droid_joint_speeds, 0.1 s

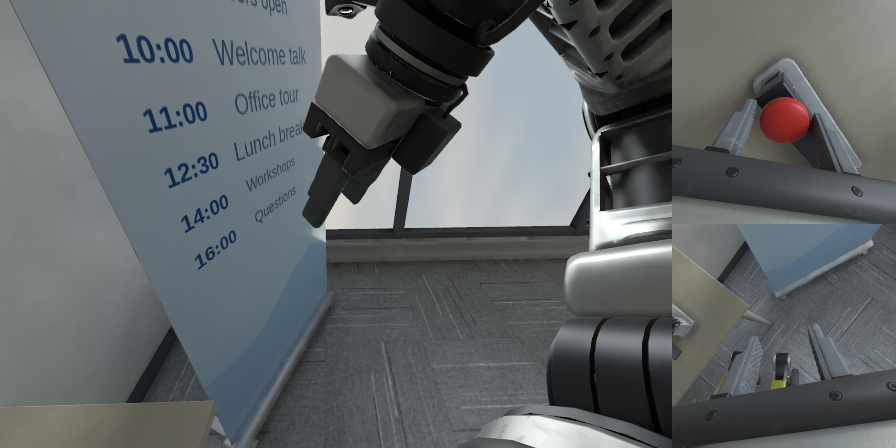R joints 137 65 -79 136 -62 97 64, 288 -197 1094, 47 11 -88, 23 -97 0, 49. L joints 114 64 -123 104 -82 77 41, 427 331 846, 0 0 -100, 8 -100 0, 56. Torso joints 310. Base. Camera 110 -56 1205, 67 -53 -52, -62 -78 0

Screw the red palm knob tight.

[-0.04, 0.04, -0.02, 0.09, -0.04, -0.05, 0.03, 0.56, 0.09, -0.03, -0.18, -0.01, 0.04, -0.10, 1.99, 0.49, 0.027, 0.000, 0.000, 0.00]
